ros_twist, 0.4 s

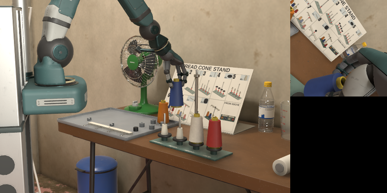R 496 154 982, 9 -14 -99, 85 52 1, 35, tips 14 21 124, 24 71 125, 6 71 125. Base. Camera 114 -1384 1233, 17 97 -19, 99 -17 0

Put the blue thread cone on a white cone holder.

twist: {linear: {x: 0.015, y: -0.038, z: -0.063}, angular: {x: 0.00, y: 0.00, z: -0.08}}
gripper: {position: 0.021}
thumb: {thumb_x: 0.004, thumb_y: -0.001, thumb_z: -0.002}
index: {index_x: 0.000, index_y: 0.000, index_z: 0.000}
middle: {middle_x: 0.000, middle_y: 0.000, middle_z: 0.000}
cmd_vel: {linear: {x: 0.000, y: 0.000}, angular: {z: 0.000}}
